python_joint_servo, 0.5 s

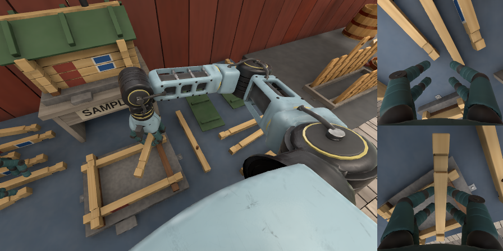R joints 73 38 -75 118 -102 96 30, 401 -81 901, 5 5 -100, -67 -73 -7, 15, tips 19 -15 130, 19 17 131, -19 16 130, -19 -15 130. L joints 104 58 -113 92 -82 79 -10, 505 315 886, -1 -1 -100, 74 -68 0, 35, tips 18 25 131, 19 -26 131, -19 -26 131, -19 26 131. Torso joints 648. Base. Camera 113 -41 1338, 47 -33 -81, -57 -82 0
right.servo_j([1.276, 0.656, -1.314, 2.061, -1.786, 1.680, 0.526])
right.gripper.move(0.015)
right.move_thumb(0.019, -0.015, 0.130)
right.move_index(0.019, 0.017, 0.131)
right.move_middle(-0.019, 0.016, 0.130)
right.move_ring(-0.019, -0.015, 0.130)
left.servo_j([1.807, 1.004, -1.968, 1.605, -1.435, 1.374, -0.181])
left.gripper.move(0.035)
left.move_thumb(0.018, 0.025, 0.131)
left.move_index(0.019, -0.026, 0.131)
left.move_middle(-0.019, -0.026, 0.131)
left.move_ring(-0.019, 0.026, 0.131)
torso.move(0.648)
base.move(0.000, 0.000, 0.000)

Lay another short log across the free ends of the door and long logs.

right.servo_j([1.240, 0.771, -1.331, 2.256, -1.751, 1.633, 0.058])
right.gripper.move(0.000)
right.move_thumb(0.019, 0.011, 0.116)
right.move_index(0.019, -0.024, 0.103)
right.move_middle(-0.019, -0.023, 0.104)
right.move_ring(-0.019, 0.022, 0.105)
left.servo_j([1.695, 0.876, -1.974, 1.062, -1.346, 1.334, -0.043])
left.move_middle(-0.019, -0.027, 0.131)
left.move_ring(-0.019, 0.026, 0.132)
torso.move(0.649)
